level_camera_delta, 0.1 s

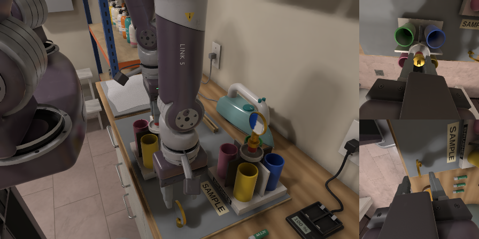R -3 435 334, -1 100 0, 92 1 39, 46. L -66 385 571, 0 100 0, 31 0 -95, 26. Base. Camera 1439, -1 58 82, 100 1 0

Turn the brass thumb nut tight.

R500500500 L500500501500553500474 B500500500
